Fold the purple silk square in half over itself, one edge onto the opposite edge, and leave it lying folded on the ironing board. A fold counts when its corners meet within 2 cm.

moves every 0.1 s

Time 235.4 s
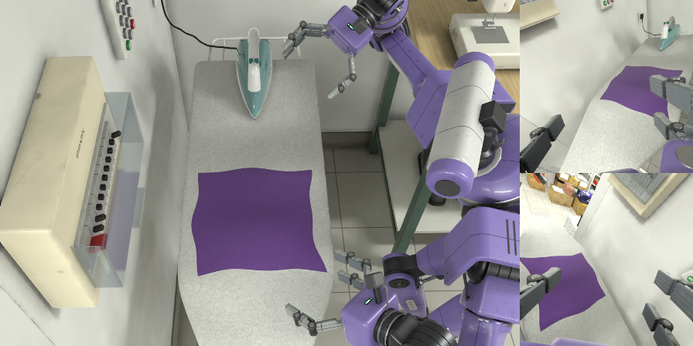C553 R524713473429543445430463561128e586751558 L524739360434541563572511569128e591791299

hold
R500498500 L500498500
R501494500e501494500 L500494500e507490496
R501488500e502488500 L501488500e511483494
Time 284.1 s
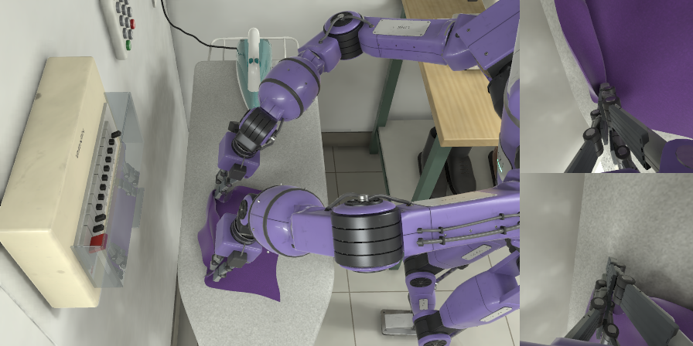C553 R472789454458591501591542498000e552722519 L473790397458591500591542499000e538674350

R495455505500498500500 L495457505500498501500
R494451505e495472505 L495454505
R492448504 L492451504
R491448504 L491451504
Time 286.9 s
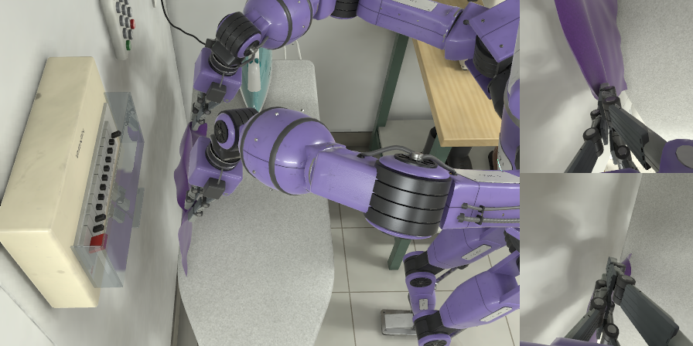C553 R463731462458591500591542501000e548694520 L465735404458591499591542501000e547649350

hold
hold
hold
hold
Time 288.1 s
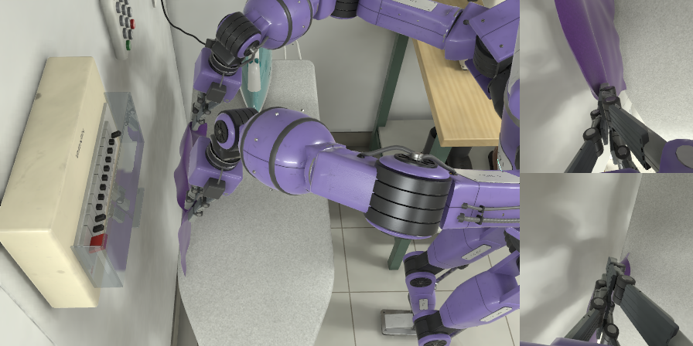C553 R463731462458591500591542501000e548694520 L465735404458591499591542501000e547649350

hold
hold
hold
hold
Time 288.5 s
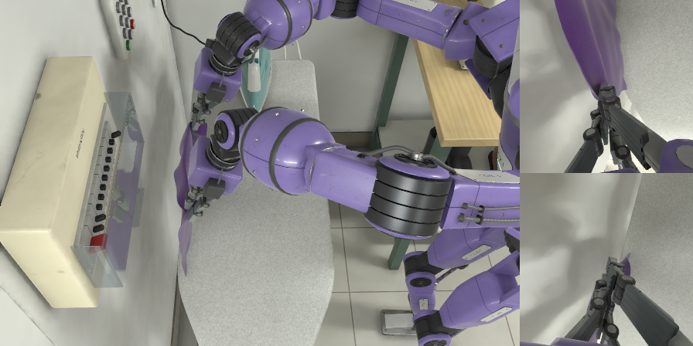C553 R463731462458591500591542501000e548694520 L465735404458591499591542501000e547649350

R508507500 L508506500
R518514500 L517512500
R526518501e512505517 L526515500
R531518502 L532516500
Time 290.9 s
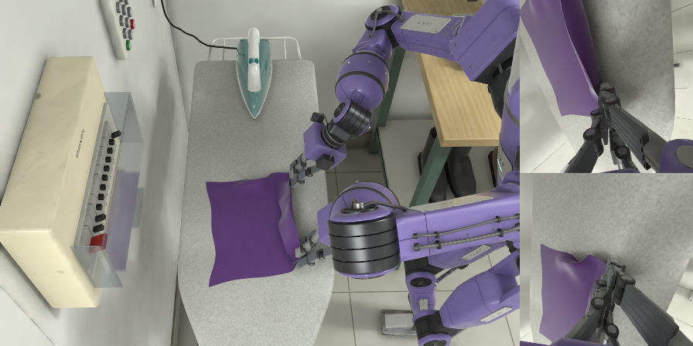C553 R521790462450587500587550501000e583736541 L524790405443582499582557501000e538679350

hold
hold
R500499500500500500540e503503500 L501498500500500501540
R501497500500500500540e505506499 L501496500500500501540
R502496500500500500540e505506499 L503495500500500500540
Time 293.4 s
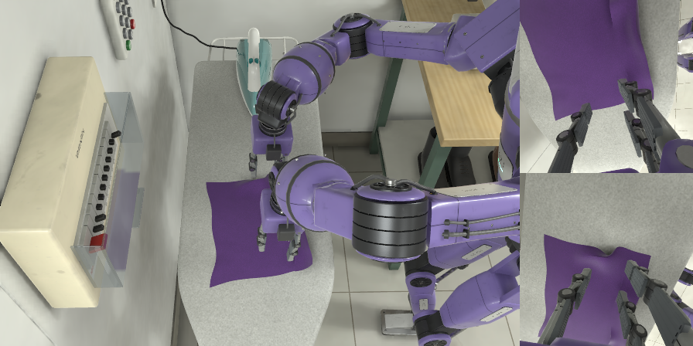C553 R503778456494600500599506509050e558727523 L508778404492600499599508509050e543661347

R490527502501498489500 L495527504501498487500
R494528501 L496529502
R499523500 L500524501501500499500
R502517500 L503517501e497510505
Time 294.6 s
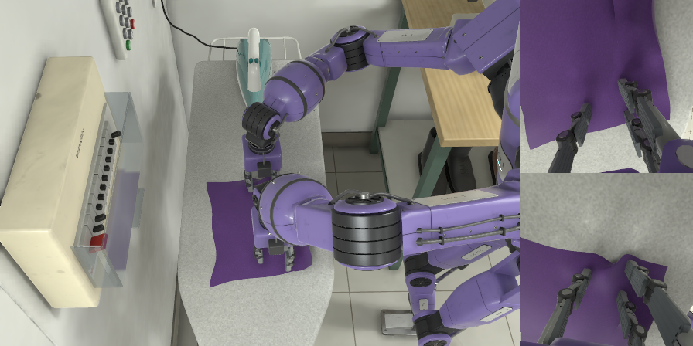C553 R500793457501600500599499510050e557733518 L507793405501600500600499510050e538675351

R512504501 L512504501
R510504501 L511504501
R505504501
hold
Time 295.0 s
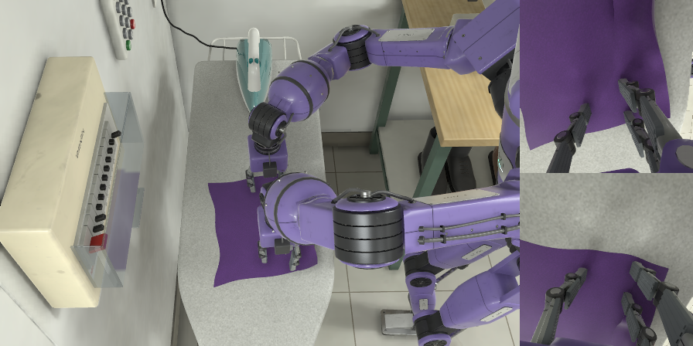C553 R504794457500600500599500510074e559734520 L510794405500600500600500510060e538674351

hold
hold
hold
hold
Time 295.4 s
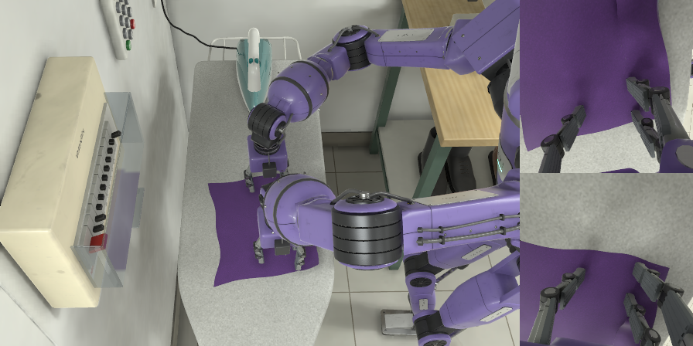C553 R504794457501600500599499510075e559734520 L510794405501600500600499510075e538674351

R507504501500500500526 L507505500500500500526
R512507502 L512507501
R511508502 L512508501
hold
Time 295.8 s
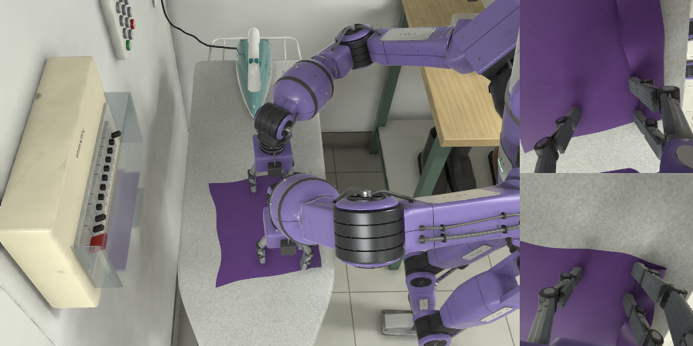C553 R506795457499600500599501510083e561735521 L513795406500600500600500510093e538673352

hold
L499502499
R500501500
hold
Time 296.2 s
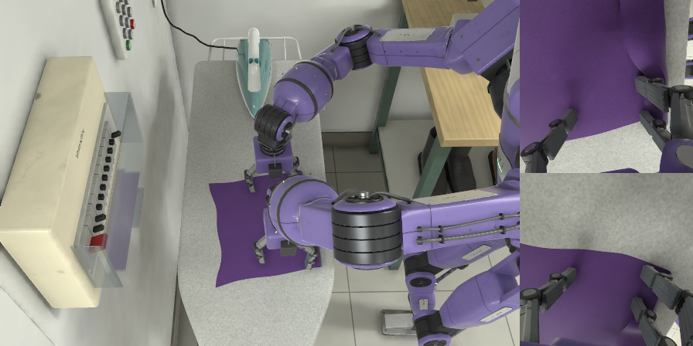C553 R507796457500600500599499510101e561735521 L513796405500600500600499510101e538674351

hold
hold
R506507501500500500524 L506507500500500500524
R511511501 L511512501
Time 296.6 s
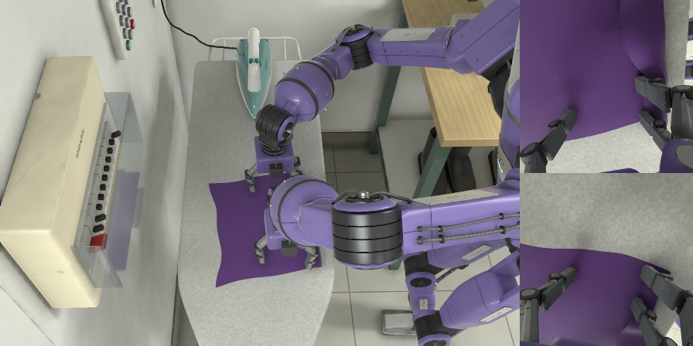C553 R507796457500600500600500510102e562735522 L513796406500600500600500510102e538674351

R511512501 L511512501
hold
hold
R499501500
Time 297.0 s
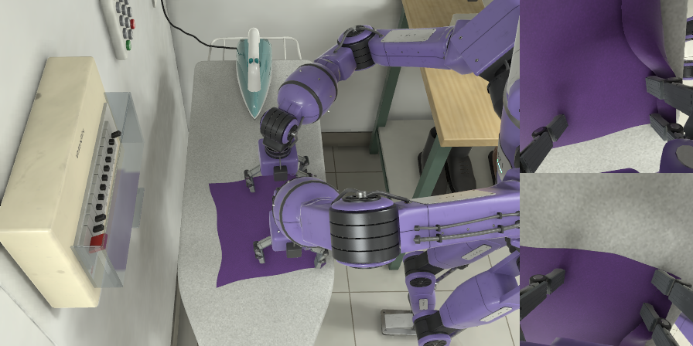C553 R510799457500600500600500510126e563737523 L516799406500600500600500510126e538675352

hold
hold
R500502500500500500497
R500502500500500500496
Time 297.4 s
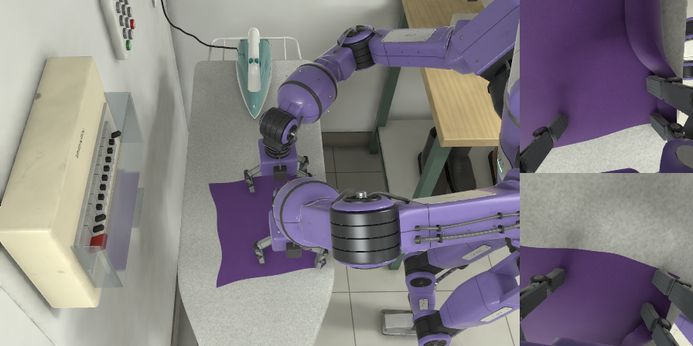C553 R510799457501600500599499510126e563737523 L516799406500600500600500510126e538675352

R500502500500500500509
hold
hold
R501491500500500500490 L500490499499500500490
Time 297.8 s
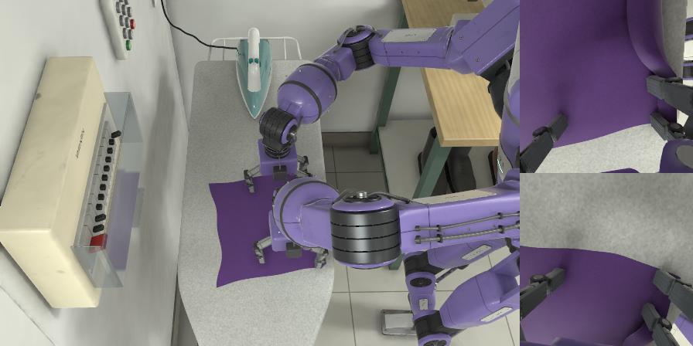C553 R510798457501600500599499510126e563737522 L516798406501600500600499510126e538675352

R500478501500500500490 L500478499499500500490
R498467501500500501466 L498467500500500500466
R496465500 L498465500e508477493
R488467497 L494468499500500500500
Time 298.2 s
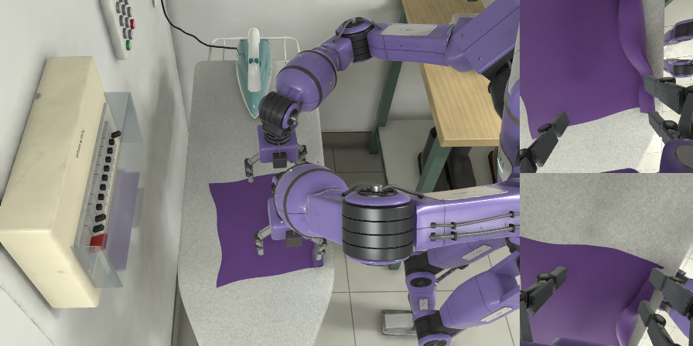C553 R508784457500600500599500510117e561731524 L515784406500600500600500510117e540667349

R483474496 L493475499
R488486497500500500500 L495486499500500500500
R495493499 L498493500
hold
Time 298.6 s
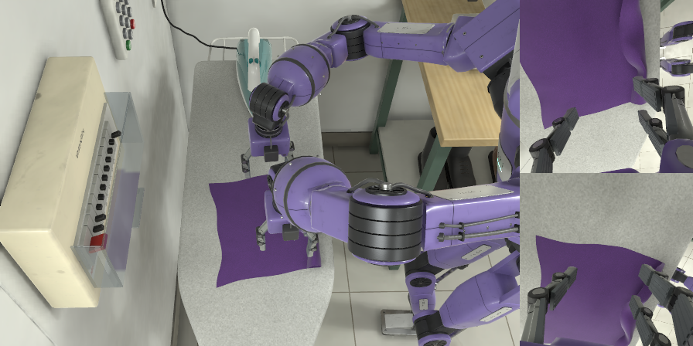C553 R504778457500600500599500510092e557728521 L514778405500600500600500510093e542662347

hold
hold
R501512502500495500496 L497512502500495500496
R502524504500492499500 L495523503500491500500
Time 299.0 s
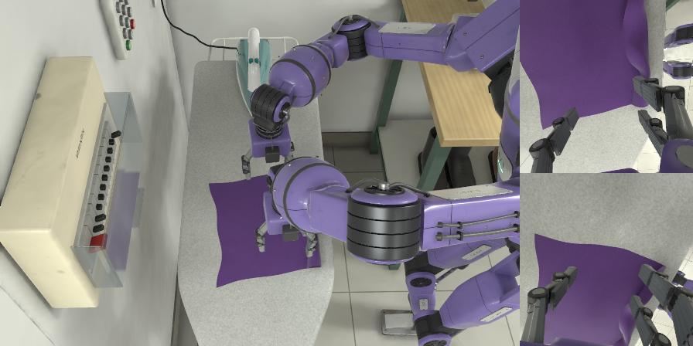C553 R505781457500600500599500515092e558728522 L513781406500600500599500515093e542663348

R502530504500494499500 L497529503500494499500
R500527501 L498526502
R500522500 L500522500
R501517500 L501517499
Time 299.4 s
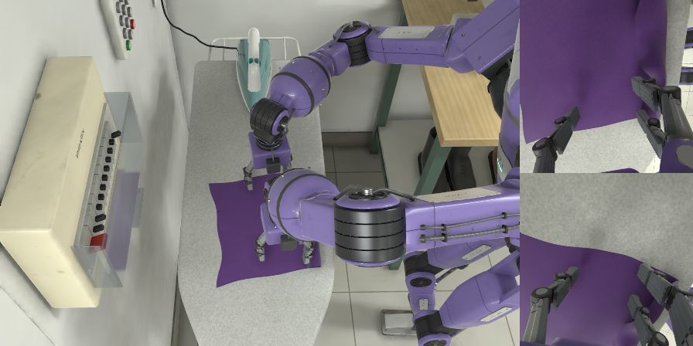C553 R505792458501600500598499518088e560732521 L512792406501600500598499518089e539672351

R501514500 L500514500
R500512500 L500512500
R500507500 L500507500
hold
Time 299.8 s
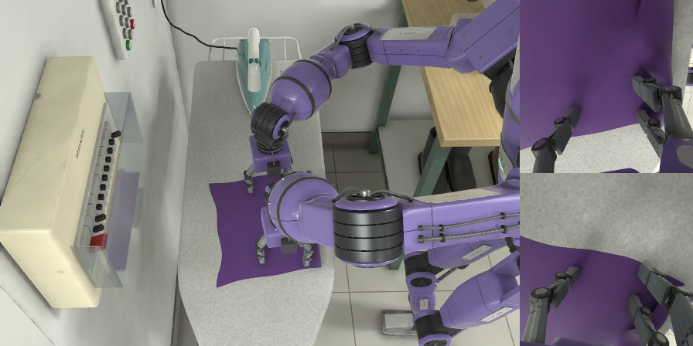C553 R505795458500600500598500518089e560734521 L512795406500600500598500518089e538674352

hold
R500504500500500500490 L500504500500500500490
R500502500500500500490 L500502500500500500490
R500502500500500500490 L500502500501500500490
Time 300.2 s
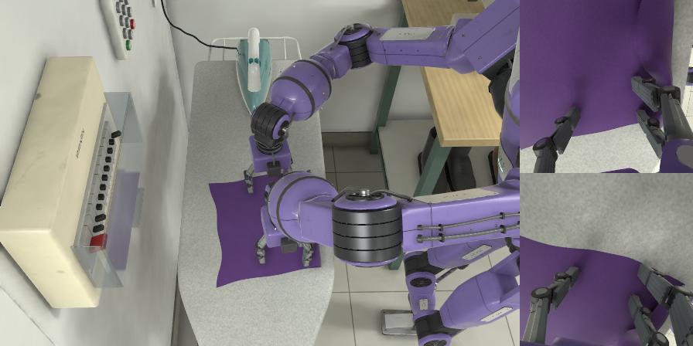C553 R505795458500600500598500518088e560734521 L512795406500600499598500518088e538674352

L500502499501500500490
L500503499500500500490
R499504501500500500490 L500504499500500500490
R499504501500500500490 L499505499500500500492
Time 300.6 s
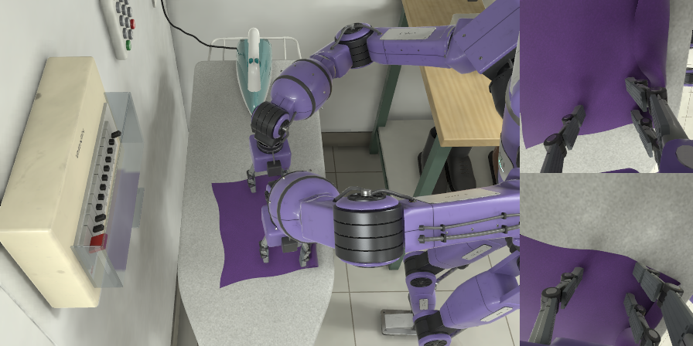C553 R505794458500600500598500518072e560734521 L512794407500600500598500518070e538674352

R499505500500500500490
hold
hold
hold
hold
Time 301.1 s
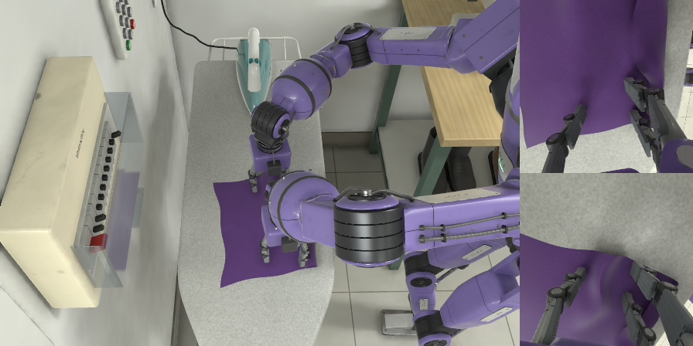C553 R505794458500600500598500518067e560734521 L512794407500600500598500518068e538674352

R499505501500500500490 L499505499500500500490
R499505501500500500490 L499504499500500500490
R499505501500500500490 L499504499500500500490
R500505500500500500490
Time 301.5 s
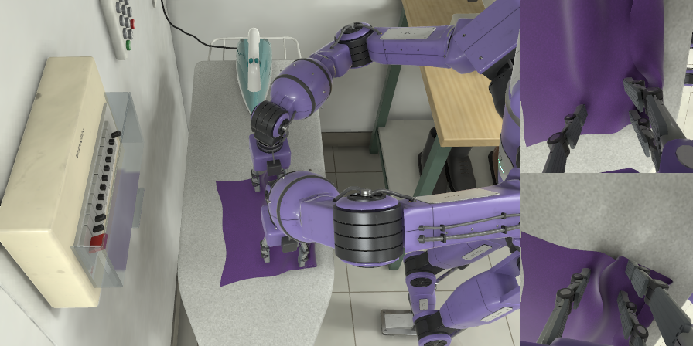C553 R505793458500600500598500518050e560733521 L512794407500600500598500519061e538674352

R500506500500500500492 L500504499500500500490
L500505499500500500490
L499505499500501500490
L499506498500501500493
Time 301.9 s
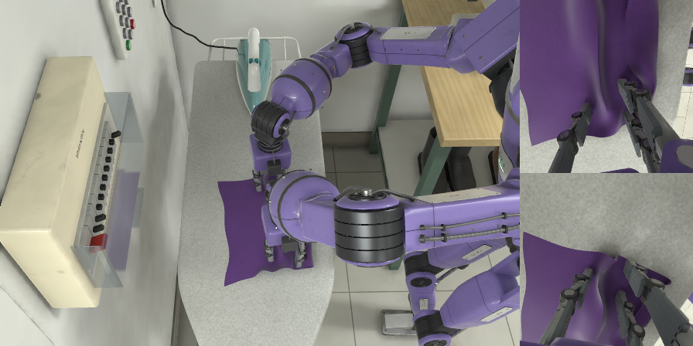C553 R505793458500600500598500518045e560733521 L512793407500600500598500518047e538673352

hold
hold
L499506499500500500500
Le499500503
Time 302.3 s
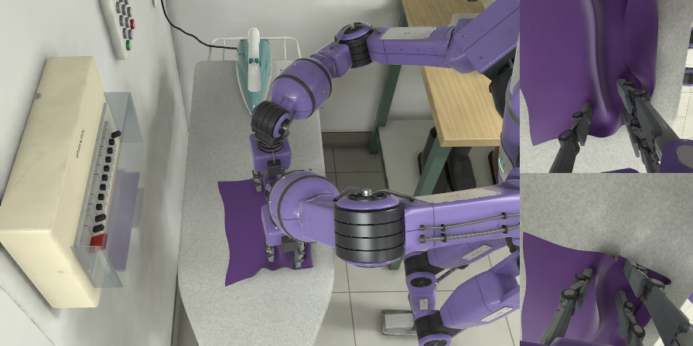C553 R505793458500600500598500518046e560733521 L512793407500600500598500518046e538673352

R499506500500500500490 L499506498500500500490
R499506500500500499490 L499506498500500500490
R499507500500500499490 L499507498500500500490
L499507499500500500490
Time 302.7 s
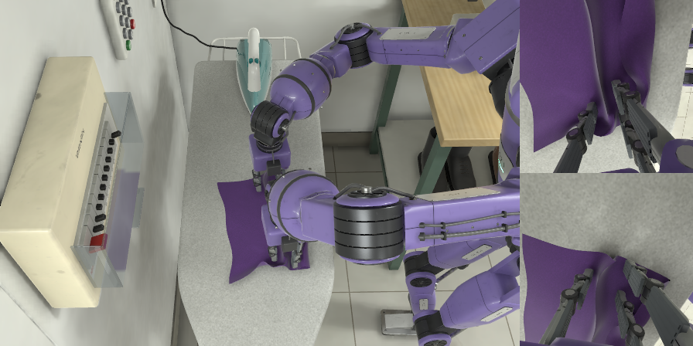C553 R505793458500600500598500518041e560733521 L512793407500600500598500518029e538673352

L499507499500500500490
R500507501500500499490
R500507501500500499490
R500507501500500500492
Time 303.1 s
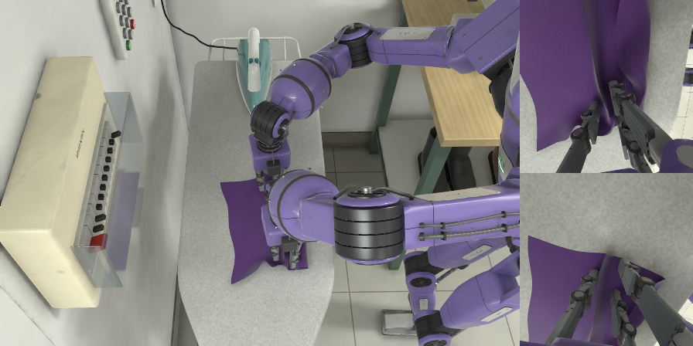C553 R505793458500600500598500518026e560733521 L512793407500600500598500519022e538673353

hold
hold
R499506500500500499500
hold
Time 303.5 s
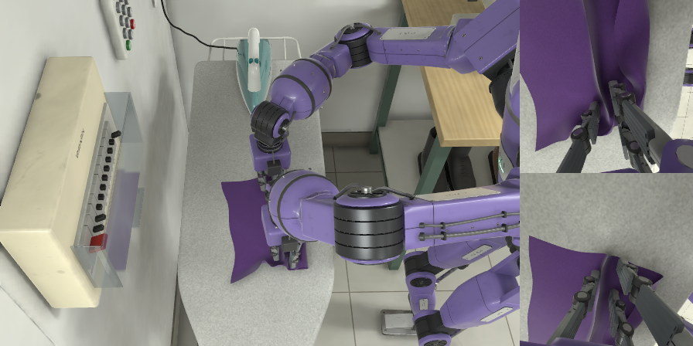C553 R505793458500600500598500518022e560734521 L512793407500600500598500519022e538673353

hold
hold
R499507501500500500490 L499507498500500500490
R499508501500500500490 L499508498500500500490
R499508501500500499490 L499508499500500500490
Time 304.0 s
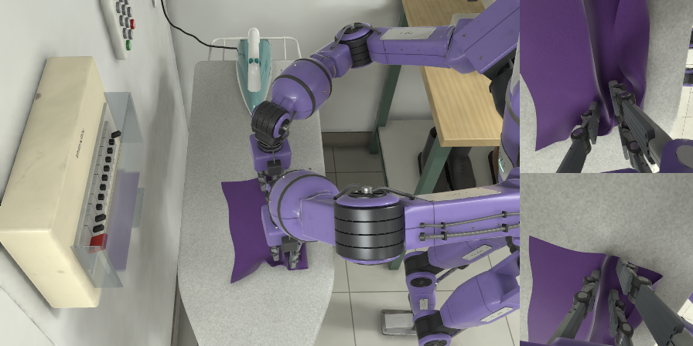C553 R505793458500600500598500518017e560734521 L512793407500600500598500519022e538673353

hold
R499507500500500500493
R499507500500500500493 L499507498500500500493
R499507501500500499493 L499507498500500500493
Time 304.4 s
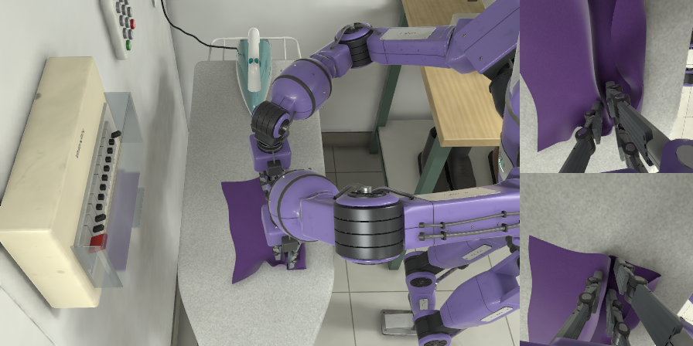C553 R505794458500600500598500519014e560734521 L512794407500600500598500519013e538673353

L499507498500500500494
hold
hold
R501506501 L500506498500501500495
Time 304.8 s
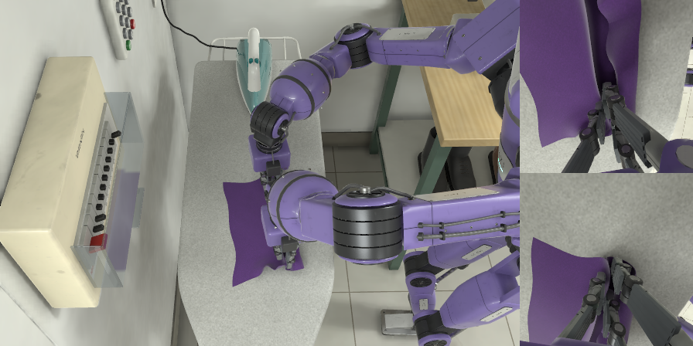C553 R505794458500600500598500519005e560734521 L512794407500600500598500519004e538673353

R501506501500500499495
hold
hold
hold
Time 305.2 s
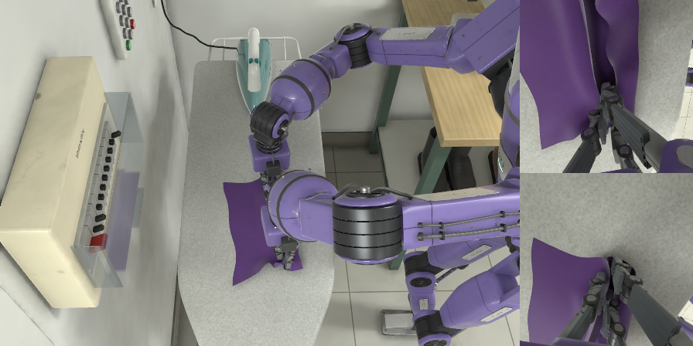C553 R505794458500600500598500519005e560734521 L512794407500600500598500518001e538673353

hold
hold
hold
hold
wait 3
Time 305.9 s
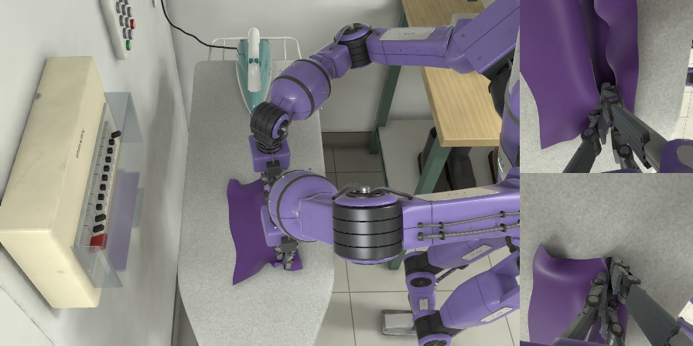C553 R505794457500600500598500519001e560734521 L512794407500600500598500518001e538673353

R500495501500501501500 L500495498500500500500
R499482501499501502500 L498482498500500502500
R495468501499500504500 L495468497499500505500
R493461501499500506500 L494461496498499506500
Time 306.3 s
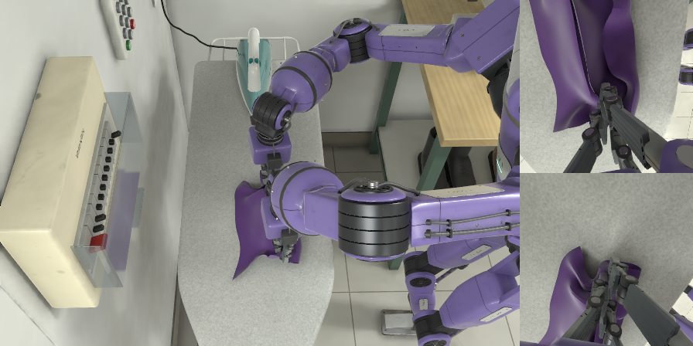C553 R503784457495600498598505519000e560731523 L510784407495600500598505518000e540667351

R488459501499501508500 L489459495498499507500e511469496
R481459501499501508500 L482460494498500508500e512469497
R475461499499501508500 L477463493497499508500
R472466498500501509500 L474466493497499508500
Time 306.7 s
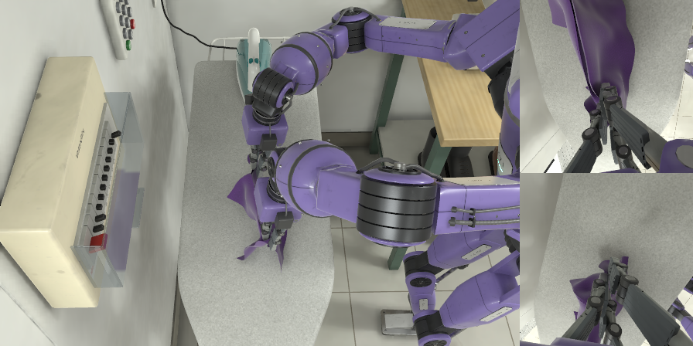C553 R495767455483598496597518518000e557724524 L502767406482598498597518518000e545654349

R471474498500501508500 L472474492497499508500
R471479498499501507500 L472480492498499507500
R475487499499501505500 L476488493498499505500
R480494500500501504500 L480494494
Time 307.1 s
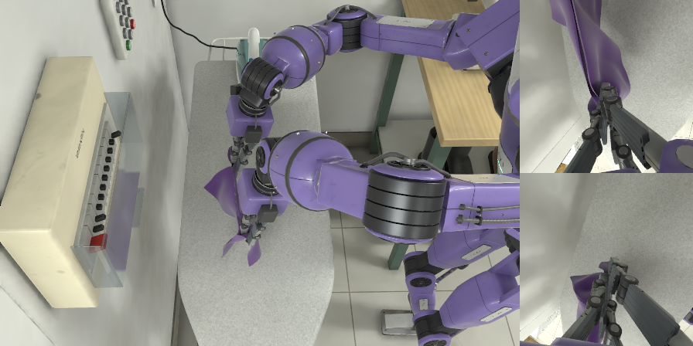C553 R484759454474596494595526518000e553720520 L491759404473596496595527517000e546651349

R488498502 L489499495499500501500
hold
hold
hold
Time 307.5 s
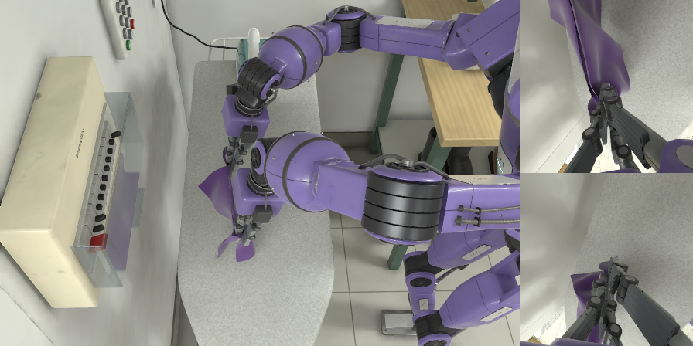C553 R482759453473596494594528518000e552719519 L489759403473596496595528517000e546652349

hold
hold
hold
R500500503
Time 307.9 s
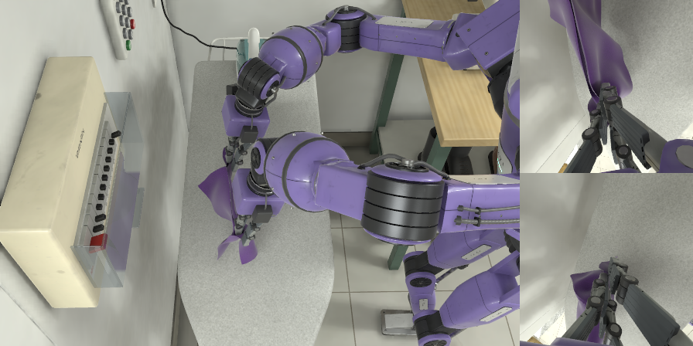C553 R482759453473596494594528518000e552719519 L489759403473596496595528517000e546652349

hold
hold
hold
hold
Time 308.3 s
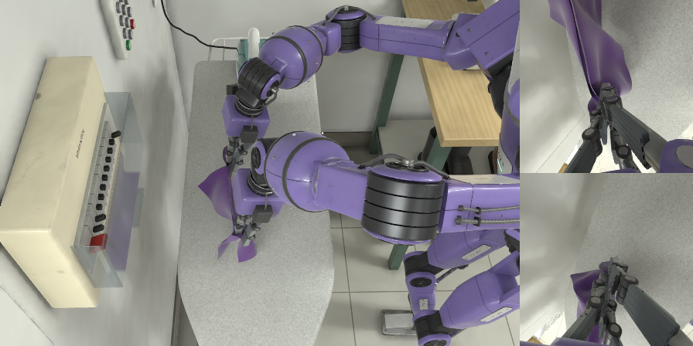C553 R482759453473596494594528518000e552719519 L489759403473596496595528517000e546652349

hold
hold
hold
hold
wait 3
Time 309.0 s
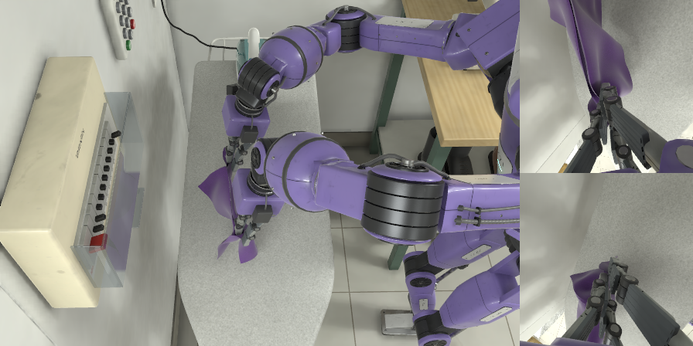C553 R482759453473596494594528518000e552719519 L489759403473596496595528517000e546652349

R505508504500501503500 L506508498498499503500
R511517505500501506500 L512517499498499506500
R520523508499501508500 L522523500497499507500e496506504
R527523509499501509500 L529524501497499508500e495510502
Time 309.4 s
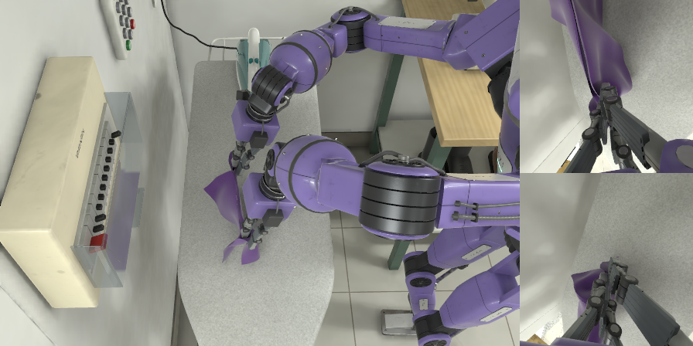C553 R487765454466594493592535517000e558724525 L494765404466594494592535516000e545652351

R533523509499501509500 L534524502498499509500
R534522509499501509500 L535523502498499509500
R534523509499501509500 L535523502497499509500
R533524509499501509500 L534524503497499509500
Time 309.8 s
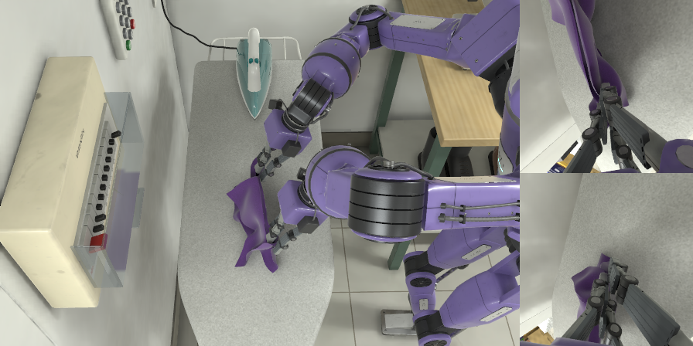C553 R502775456453588491586548516000e572731535 L509775406453588492587547515000e542659354

R531524509499501508500 L532524502498499508500e487527518
R528523508499501506500e530510516 L530524502498499507500e488528520
R525521507499501505500e527508513 L526522501498499506500e490529519
R521517507500501505500e525507510 L522518501499499505500e492526517
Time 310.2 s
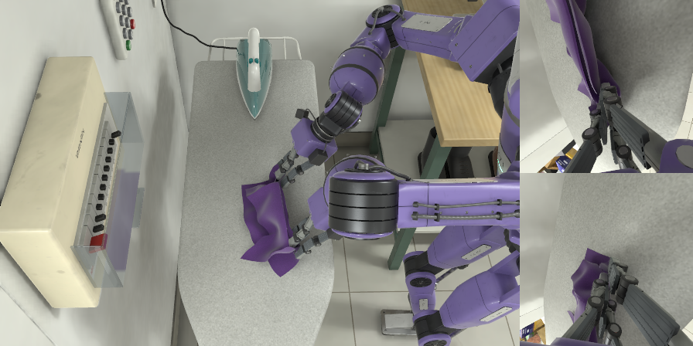C553 R514784458444582489581557515000e585736541 L521784409443582491581557514000e537671361

R517517506 L518517499
R510511505 L511511498
R504506504 L505506497
L502503497
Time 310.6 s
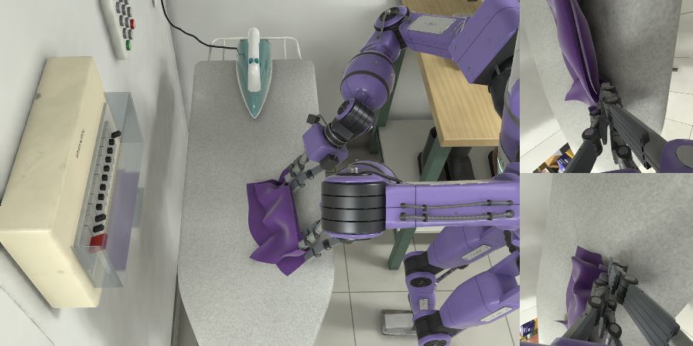C553 R519790459443581489580558515000e590738543 L526789410442581491580559514000e535677365

hold
hold
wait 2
R500501503500501501540 L501501496499498500540
R500501503500501501540 L501502496499498500540
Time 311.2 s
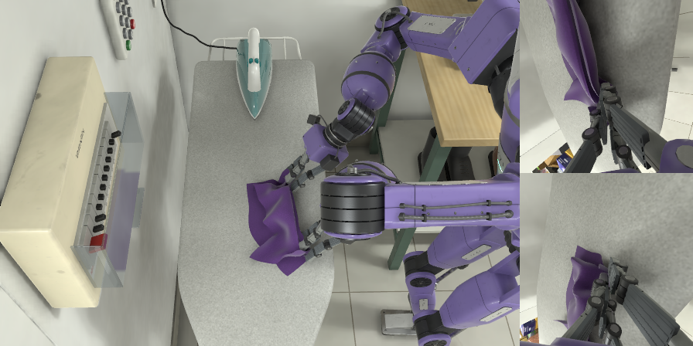C553 R520790459442581488579559515000e591738543 L527790409442581491580559515000e535678365

R501500504501501500540 L502501497499499500540
R503498502501501500540 L503498498499500500540
R505495500500500500531 L505494499500500500530
R508491500 L507491500
